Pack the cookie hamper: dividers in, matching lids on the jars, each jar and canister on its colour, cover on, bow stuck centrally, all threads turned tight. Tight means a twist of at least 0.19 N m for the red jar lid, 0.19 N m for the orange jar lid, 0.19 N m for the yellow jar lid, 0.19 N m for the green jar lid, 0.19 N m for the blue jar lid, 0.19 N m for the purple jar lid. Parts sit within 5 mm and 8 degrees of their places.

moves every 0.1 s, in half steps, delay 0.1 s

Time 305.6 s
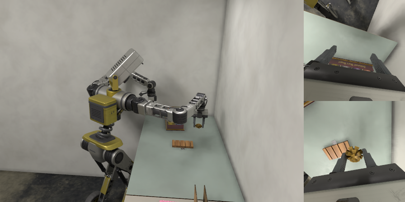C521 R583709661501600500599499484048e544662600 L500713740500600500501500600105e436635763

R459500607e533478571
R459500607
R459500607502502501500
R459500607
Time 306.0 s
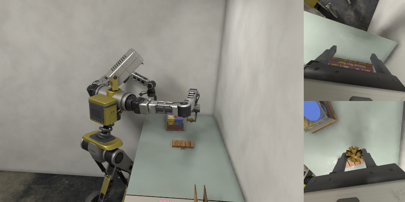C521 R574709685500600499599500483047e552658616 L500713740500600500501500600105e436636763

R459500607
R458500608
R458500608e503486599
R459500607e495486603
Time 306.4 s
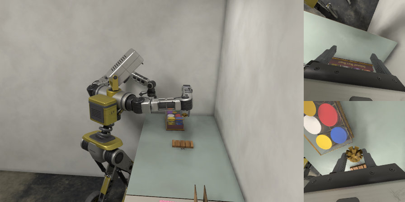C521 R564709708500600500598500482047e556656637 L500713740500600500501500600105e436635763

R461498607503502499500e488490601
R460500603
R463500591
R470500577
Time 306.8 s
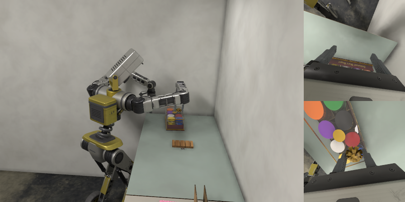C521 R555709731500600500598500481047e553653659 L500713740500600500501500600105e436636763

R480500552
R489500528
R496500511
R499500502
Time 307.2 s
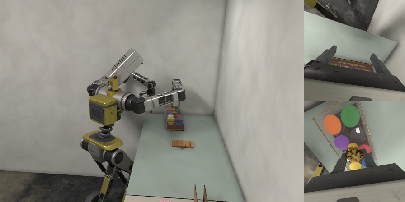C521 R550709744500600500598500482047e549654671 L500713740500600500501500600105e436636763

hold
hold
R500512500
R498528499
R496538499
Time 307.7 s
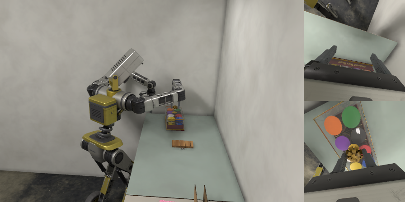C521 R550710744500600501598500482047e549654671 L500713740500600500501500600105e436636763

R499538497
R501528498
R500516500
hold
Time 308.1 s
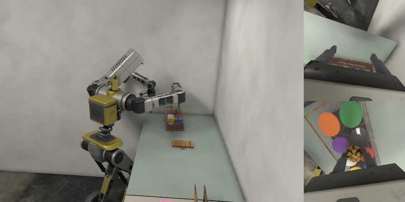C521 R549718744500600500598500482047e549658671 L500713740500600500501500600105e436636763

hold
R500498500
R500494500e499490504
R500490500
R500490500
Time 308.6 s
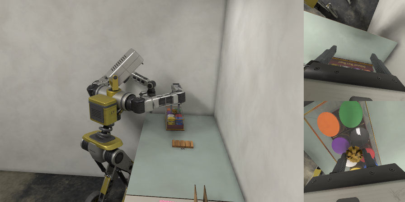C521 R550718744500600500598500482047e549657671 L500713740500600500501500600105e436636763

R500494500
hold
hold
R500500500
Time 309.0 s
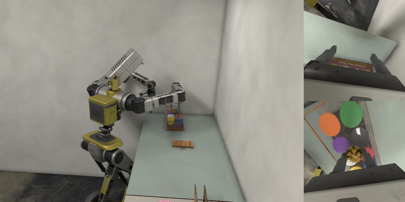C521 R549716744500600500598500482047e549657671 L500713740500600500501500600105e436636763

R500500500498500499490
R500504500
R500506500500500500500
R500508500500500500490
R500506500500500500521
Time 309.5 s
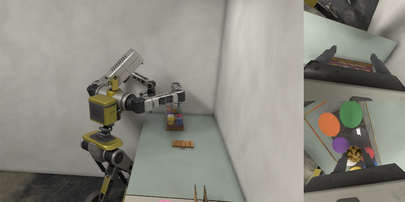C521 R549717744500600500598500482043e549657672 L500713740500600500501500600105e436636763

hold
hold
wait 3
R500498500
R500486500
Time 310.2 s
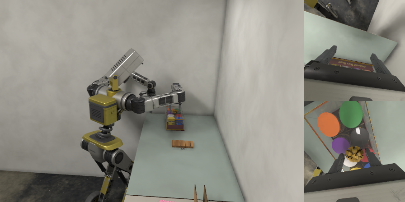C521 R549718744500600500598500482064e549657672 L500713740500600500501500600105e436636763

R499468497
R493440489
R484418476
R469422453e512460455
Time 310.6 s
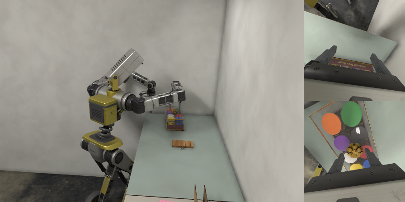C521 R549711743500600500598500482064e549654671 L500713740500600500501500600105e436636763

R459444437e515470444
R463476444e513486450
R474500461
R487508481
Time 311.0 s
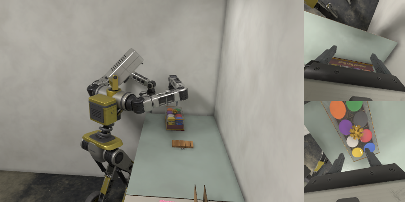C521 R542698732501600500598499482064e552648660 L500713740500600500501500600105e436635763

R495504494
hold
hold
hold
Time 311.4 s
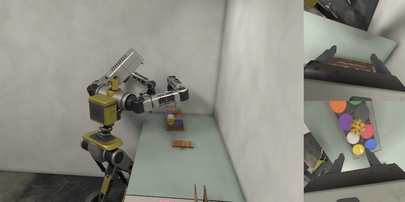C521 R540699729500600500598500482064e552648658 L500713740500600500501500600105e436635763

hold
hold
hold
hold
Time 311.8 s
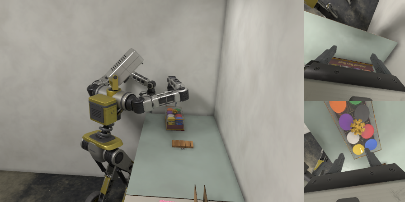C521 R540699729500600500598500482064e552648658 L500713740500600500501500600105e436635763

hold
hold
hold
hold
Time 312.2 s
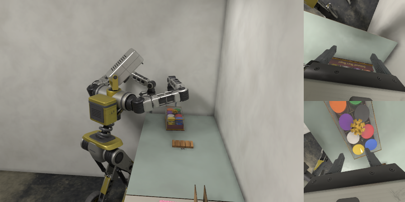C521 R540699729500600500598500482064e552648658 L500713740500600500501500600105e436635763

done
